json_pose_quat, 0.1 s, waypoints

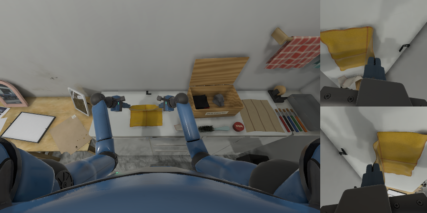R 552 -6 115, 33 48 -81, -93 1 -38, 2. L 549 224 116, 33 -48 -81, 93 0 38, 1. Base. Head 0 58. Camera 99 0 832, 53 0 -85, 0 -100 0
{"right": {"position": [0.552, -0.006, 0.115], "rotation": [0.305, -0.703, 0.641, 0.041], "gripper": 0.002}, "left": {"position": [0.549, 0.224, 0.116], "rotation": [0.303, 0.707, 0.638, -0.041], "gripper": 0.001}, "base": [0.000, 0.000, 0.000], "head": [0.002, 1.011]}

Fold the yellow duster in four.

{"right": {"position": [0.530, -0.006, 0.108], "rotation": [0.327, -0.706, 0.628, 0.009], "gripper": 0.003}, "left": {"position": [0.522, 0.224, 0.108], "rotation": [0.312, 0.708, 0.632, -0.034], "gripper": 0.003}, "base": [0.000, 0.001, 0.001], "head": [0.009, 1.011]}
